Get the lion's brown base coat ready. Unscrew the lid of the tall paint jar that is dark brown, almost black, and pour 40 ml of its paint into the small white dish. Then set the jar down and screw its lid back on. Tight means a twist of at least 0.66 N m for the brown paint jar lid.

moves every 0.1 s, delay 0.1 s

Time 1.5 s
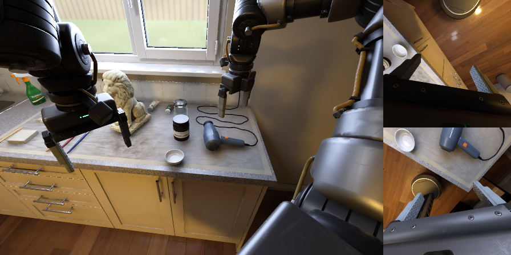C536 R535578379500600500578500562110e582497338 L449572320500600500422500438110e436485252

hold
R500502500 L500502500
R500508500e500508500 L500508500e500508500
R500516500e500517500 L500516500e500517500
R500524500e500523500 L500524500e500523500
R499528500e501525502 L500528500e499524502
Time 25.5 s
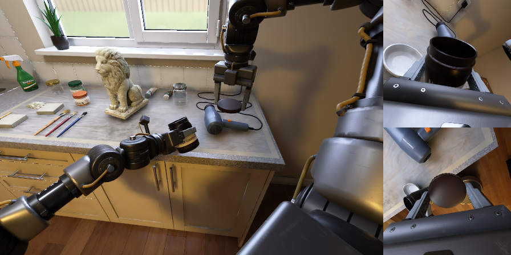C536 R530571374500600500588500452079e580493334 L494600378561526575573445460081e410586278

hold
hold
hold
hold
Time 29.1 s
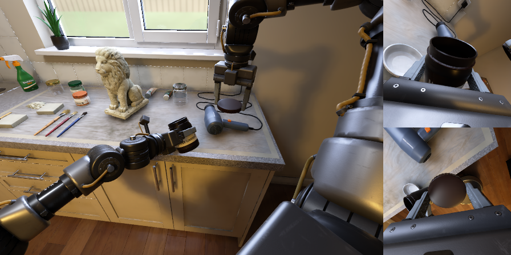C536 R530571374500600500588500452079e580493334 L494600378561526575573445460081e410586278

hold
hold
hold
hold
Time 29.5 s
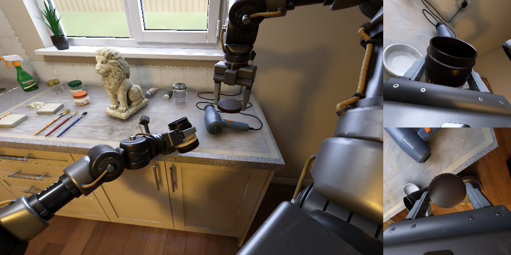C536 R530571374500600500588500452079e580493334 L494600378561526575573445460081e410586278

hold
hold
hold
hold
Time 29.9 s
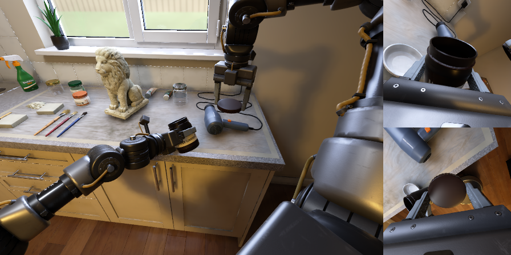C536 R530571374500600500588500452079e580493334 L494600378561526575573445460081e410586278

hold
L502499499497500497500
L503500498494500494500
L503500498491500491500
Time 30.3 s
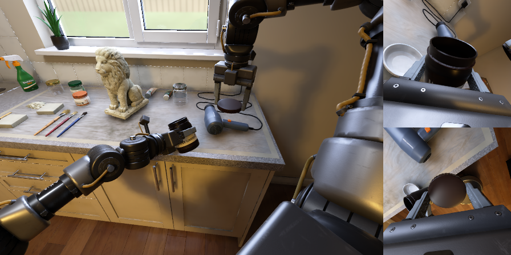C536 R530571374500600500588500452079e580493334 L494600378561526575572443461081e410586278

L502499498488500489500
L502499498487500487500
L501499498487500487500
L500501498487500488500
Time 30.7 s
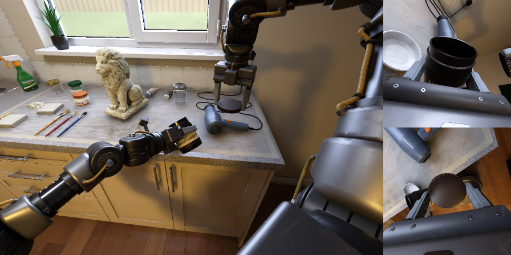C536 R530571374500600500588500452079e580493334 L496600377565528571563428471081e412587279

L500502499487500488500
L500502499490500490500
L500501499493500493500
L500499499496500496500
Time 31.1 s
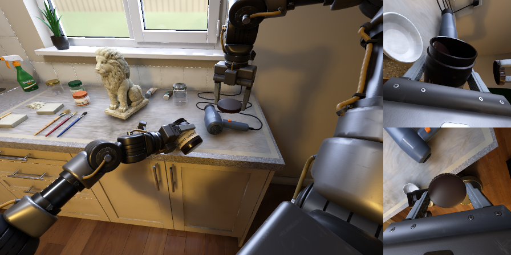C536 R530571374500600500588500452079e580493334 L496601377570529566550415485081e413589279

hold
hold
hold
hold
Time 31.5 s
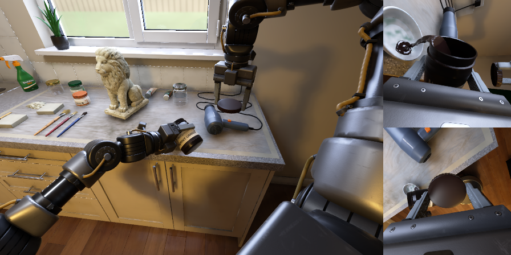C536 R530571374500600500588500452079e580493334 L496602377571529565547413488081e414589279

hold
hold
hold
hold
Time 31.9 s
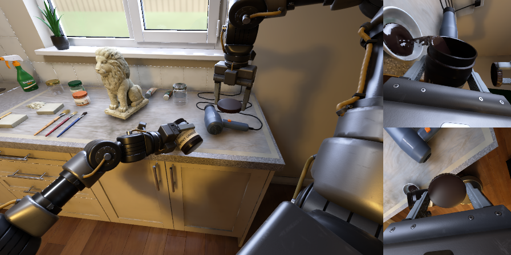C536 R530571374500600500588500452079e580493334 L496602377571529565547413488081e414589279

hold
hold
hold
hold
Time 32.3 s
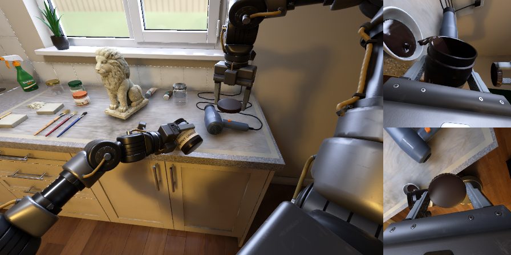C536 R530571374500600500588500452079e580493334 L496602377571529565547413488081e414589279

hold
hold
hold
hold
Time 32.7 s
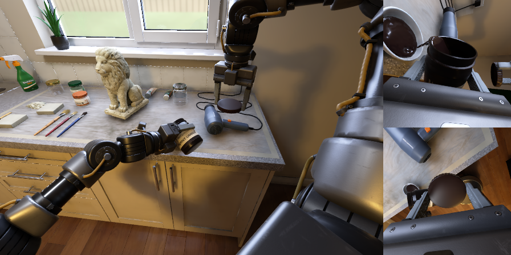C536 R530571374500600500588500452079e580493334 L496602377571529565547413488081e414589279

hold
hold
hold
hold
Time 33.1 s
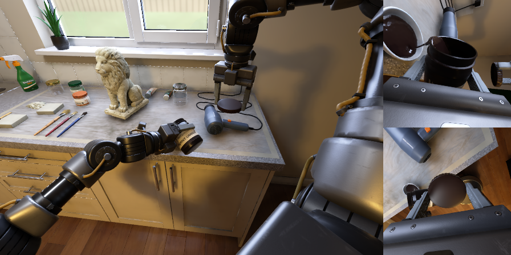C536 R530571374500600500588500452079e580493334 L496602377571529565547413488081e414589279

hold
hold
hold
hold
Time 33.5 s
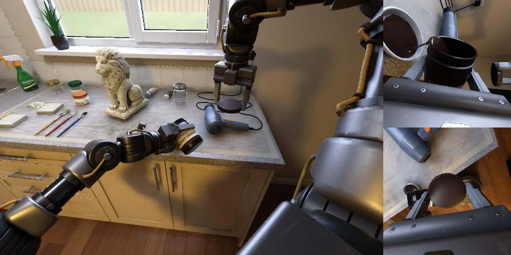C536 R530571374500600500588500452079e580493334 L496602377571529565547413488081e414589279

hold
hold
L500498500502500502500
L499498500505500504500
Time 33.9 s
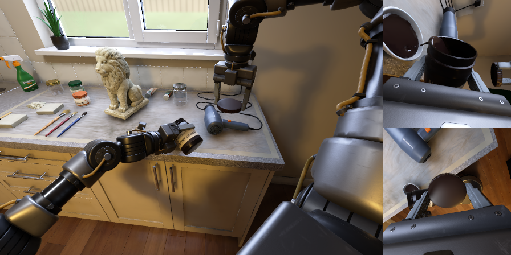C536 R530571374500600500588500452079e580493334 L496602377571529565547413488081e414589279

L499497499508500507500
L499496499511499510500
L500496499512500511500
L500497500511500511500
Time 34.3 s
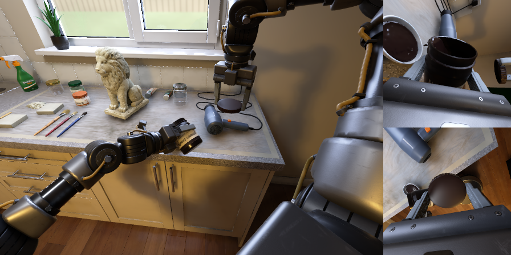C536 R530571374500600500588500452079e580493334 L495601377567529568555419479081e413588279

L499497500509500508500
L499497500507500506500
hold
L500499499501500501500
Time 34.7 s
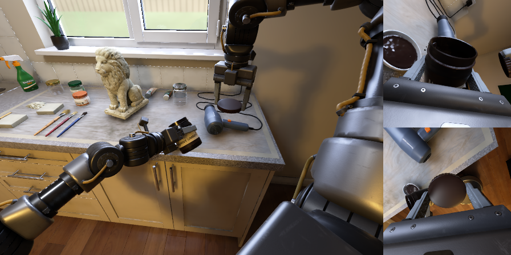C536 R530571374500600500588500452079e580493334 L495600377564528572565430469081e411587278

L500499499
hold
hold
hold
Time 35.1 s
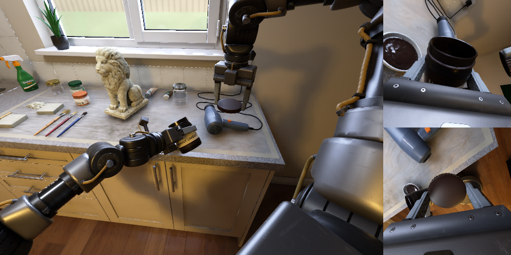C536 R530571374500600500588500452079e580493334 L495600377564528572566431469081e411587279

L500498500502500501500
L499497500505500504500
L498495501508500507500
L497493501511500510500
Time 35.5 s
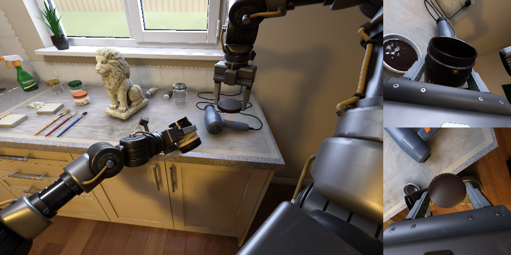C536 R530571374500600500588500452079e580493334 L495600377563527573567434467081e411587279

L497490502514500512500
L498489502515500514500
L503489504515500514500
L510492505515500514500
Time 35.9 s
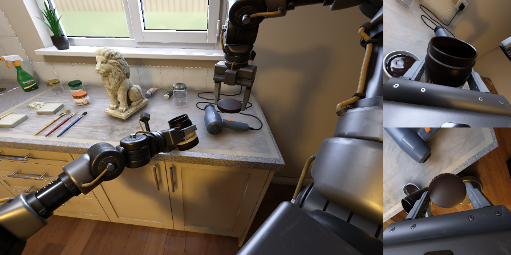C536 R530571374500600500588500452079e580493334 L494597378559524577577453456081e410584279

L522498505515500514500
L530503506515500514500
L535507506514500513500
L533511506512499512500
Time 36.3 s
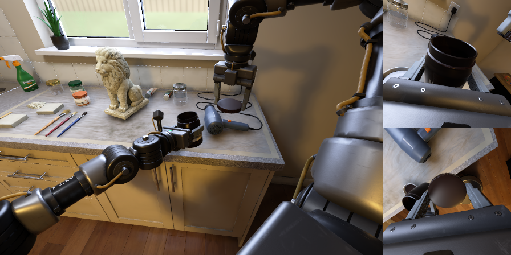C536 R530571374500600500588500452079e580493334 L502595381554518582584480449081e416582282

L526516504509500509500
L516519502506500505500
L507519500503500502500
L502516499
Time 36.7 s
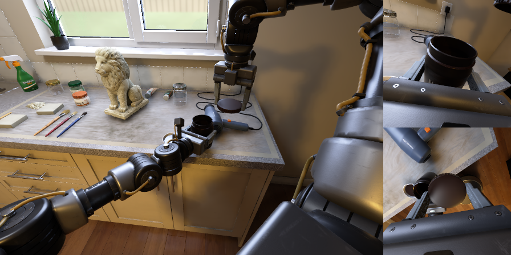C536 R530571374500600500588500452079e579493334 L512602383552514584585499448081e427585284

L500511499
L500505499
hold
L499500500
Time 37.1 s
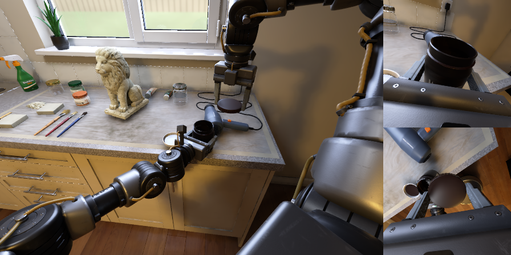C536 R530571374500600500588500452079e580493334 L513607383552514584585499448081e429588283

hold
hold
L500499499
hold
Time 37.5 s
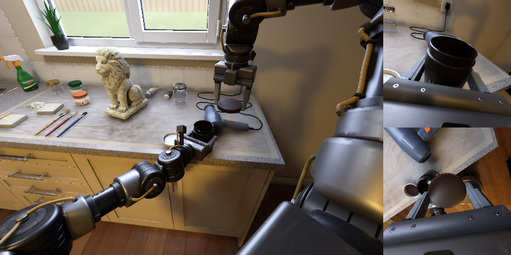C536 R530571374500600500588500452079e580493335 L513607383552514584585499448081e429588283

hold
R494504501
R486510503
R473519506
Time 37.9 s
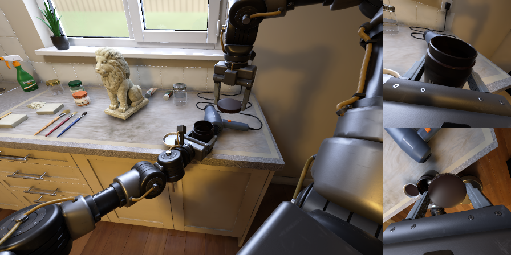C536 R530571375500600500588500452079e579493335 L513607383552514584585500448081e429588283

R463526509500499500500 L499499500501500500500
R460530509
R465529508
R477524505
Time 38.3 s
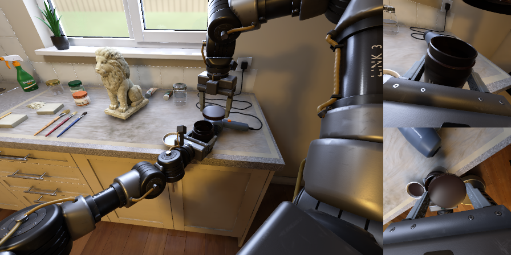C536 R517581378501600500588499453079e568495342 L513607383552513585585500448081e429588283

R489519502
R497515500
R499513500
R500509500 L500499499500500500500
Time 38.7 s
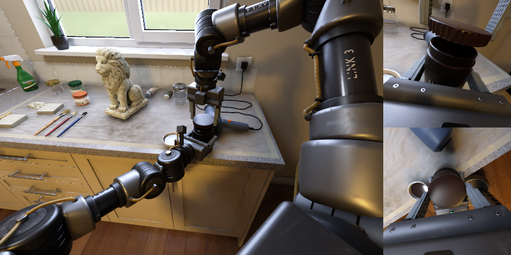C536 R511590379500600500588500453079e562499347 L513607383552513585585500448081e429588283

R500506500
R500505499
R500504499
R500503499
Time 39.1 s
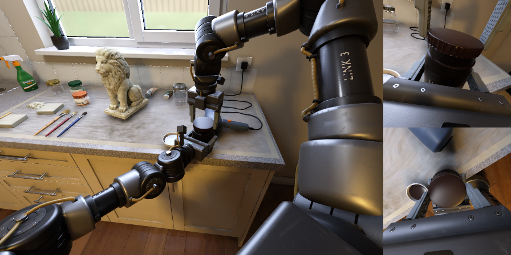C536 R511593379500600500588500453079e562501348 L513607383552513585585500448081e429588283

hold
R500503500
hold
hold
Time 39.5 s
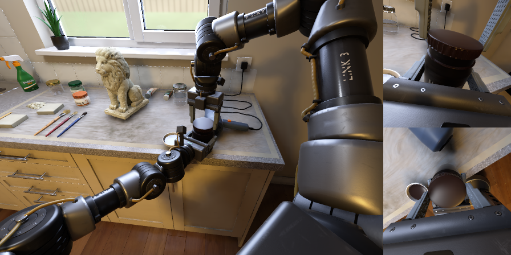C536 R510593379499600500588500453079e562501349 L513607383552513585585500448081e429588283

R501500500
R500498500
R500497499
R499498498
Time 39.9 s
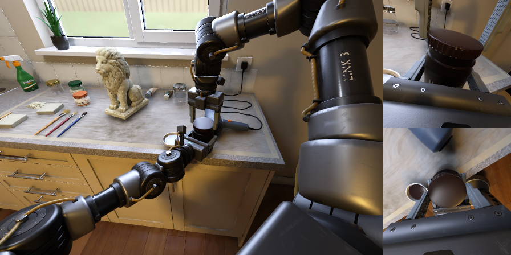C536 R511593379500600500588500453079e562501348 L513607383552513584585500448081e429588283

R500500498 L499499500500500500500
R500502499
R500503500 L500499500
R500503500
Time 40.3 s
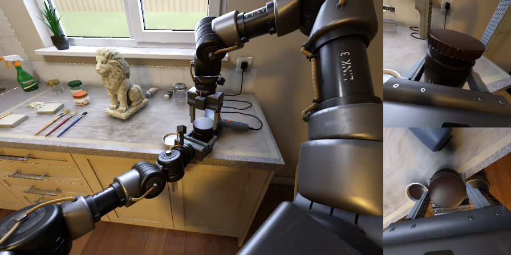C536 R511593379500600500588500453079e562501348 L513607383552514584585500448081e429588283

R500502499
hold
hold
hold
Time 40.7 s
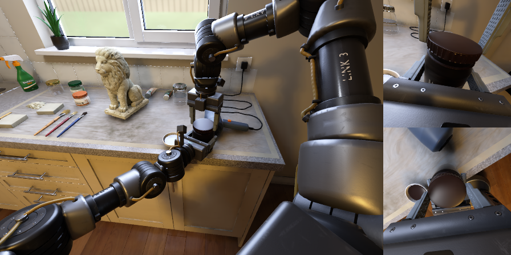C536 R511594379500600500588500453079e562501349 L513607383552514584585500448081e429588283

hold
hold
hold
R499499499
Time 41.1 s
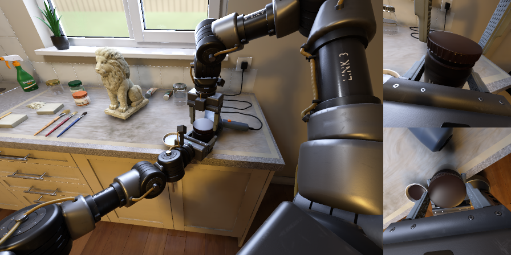C536 R511594379500600500588500453079e562501349 L513607383552514584585500448081e429588283

hold
hold
R500499499
hold
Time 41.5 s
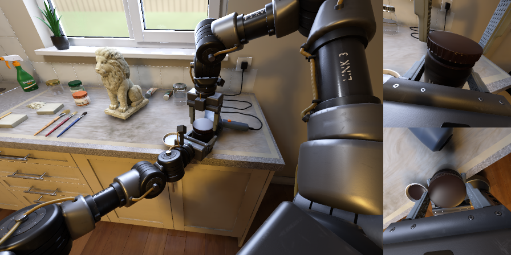C536 R510594379500600500588500453079e562501349 L513607383552514584585500448081e429588283

hold
hold
hold
hold
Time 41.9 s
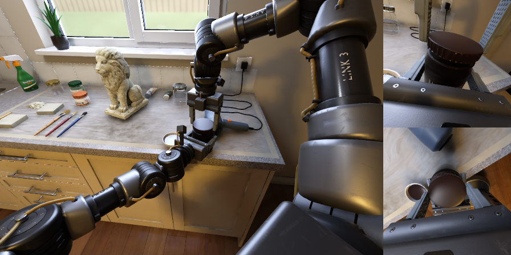C536 R510594379500600500588500453079e562501349 L513607383552514584585500448081e429588283

R500501499
R500503499
R500504499
R500503499500501500500
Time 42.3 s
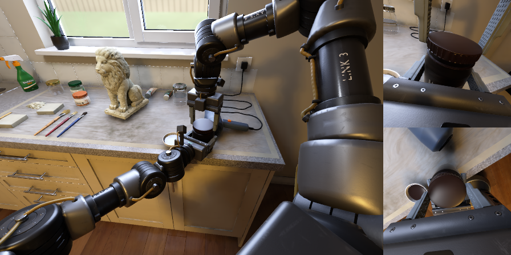C536 R510594379500600500588500453079e562501349 L513607383552514584585500448081e429588283

R500502499500510500500
R500502499499522500500
R500501499499536500500
R500501499500546500500
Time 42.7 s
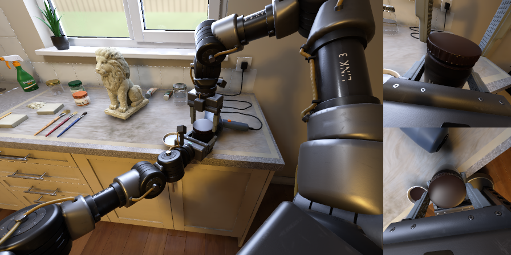C536 R510595379500600500581500441079e562502349 L513607383552514584585500447081e429588283

R500501499500552500500
R499501499500553500500
R499501499500553500500
R500501499500553500500
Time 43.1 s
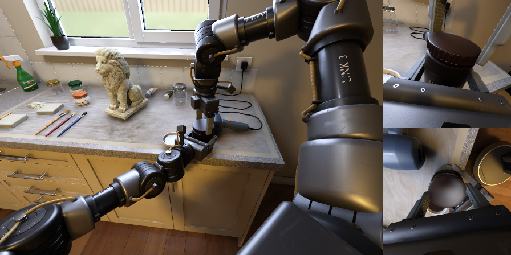C536 R510595379500600500526500404079e563503350 L513607383552514584585500448081e429588283

R500501499500553500500
R500501499499553500500
R500501500499552500500
R500501500500552500500
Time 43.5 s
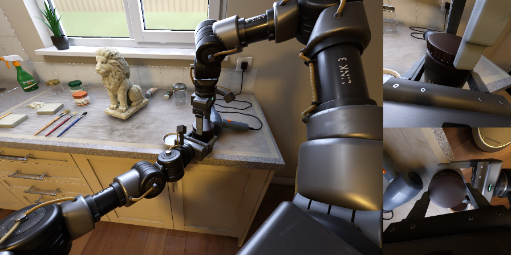C536 R510595379500600500454500411079e564505351 L513607383552514584585500448081e429588283

R500501499500552500500
R500501499500552500500
R500501499499553500500
R500501500499553500500
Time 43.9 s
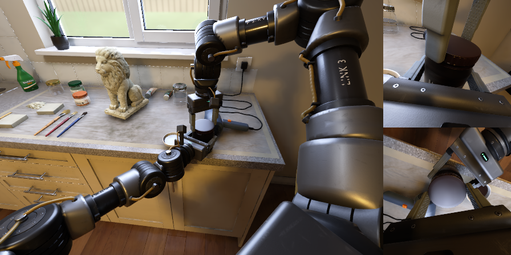C536 R510595379500600501407500464079e565507352 L513607383552514584585500448081e429588283

R500501500499553500500
R500501499500552500500
R500501499500552500500
R500501499499552500500
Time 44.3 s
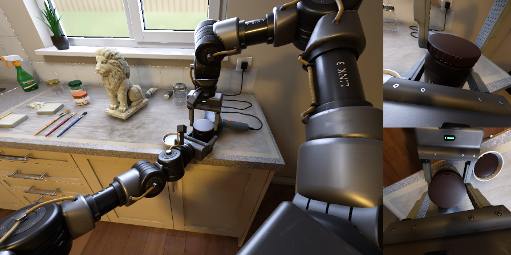C536 R510595379500600501407500537079e565509353 L513607383552514584585500447081e429588283

R500501500499552500500
R500500500499551500500
R500500499500547500500
R500501499500540500500
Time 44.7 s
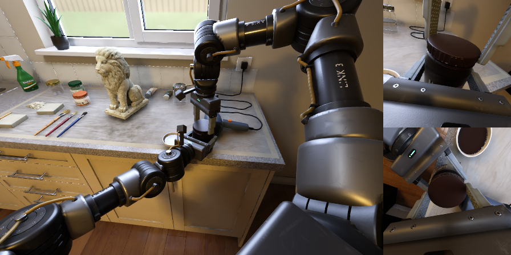C536 R510595379500600500456500590079e565510354 L513607383552514584585500447081e429588283

R500501499500533500500
R500501499499526500500
R500501499499521500500
R500501499499519500500
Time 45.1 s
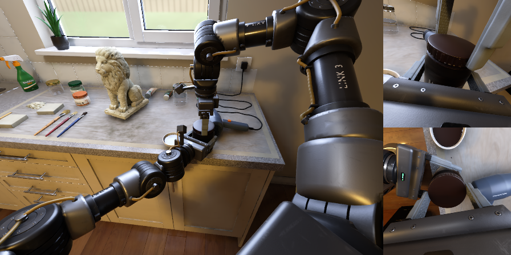C536 R510595379500600500502500600079e565511355 L513607383552514584585500447081e429588283

R500501499500518500500
R500501499500518500500
R500501499500518500500
R500501500499518500500
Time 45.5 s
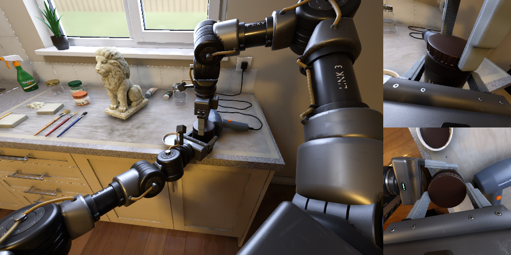C536 R510595379500600500526499597079e565511355 L513607383553514583584500446081e429588283

R500501500499515500500
R500501500500511500500
R500500500500497500500 L500499500500500500500
hold
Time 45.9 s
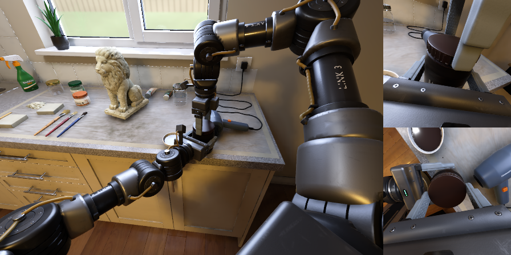C536 R510595379500600500541500591079e566512355 L513607383555514582583500445081e428587283

hold
hold
hold
hold
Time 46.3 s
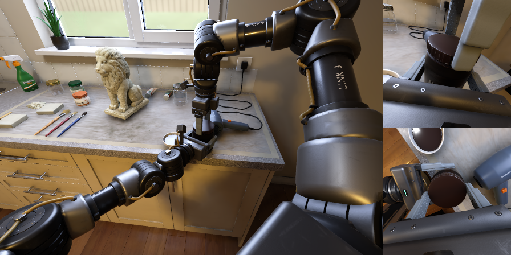C536 R510595379500600500539500592079e566511355 L513607383553514584585500447081e429588283

hold
hold
R500500499500499500500
R500500499500501500500e499496498
